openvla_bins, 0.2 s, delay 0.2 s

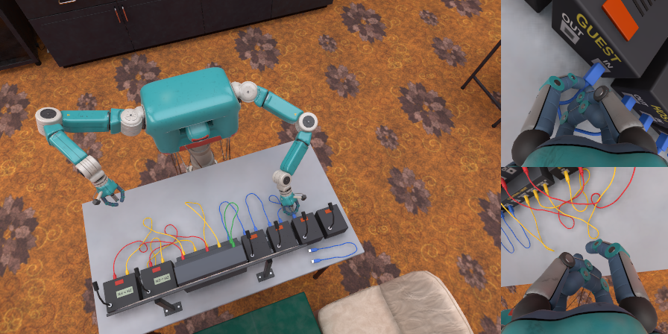R -559 148 1459, 28 69 67, -64 -39 67, 0, tips 0 18 95, 11 0 123, 0 -16 67, -12 0 123. L 210 231 1720, 30 83 47, 26 41 -88, 0, tips 0 -18 95, 9 0 120, 0 16 67, -6 0 120. Base. Camera 1659, 1 -47 -88

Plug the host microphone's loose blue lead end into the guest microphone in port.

128 128 128 128 128 128 0 128 128 128 128 128 128 128 128 128 128 128 128 126 124 131 128 128 128 0 128 128 128 128 128 128 128 128 128 128 128 128 128 128 128
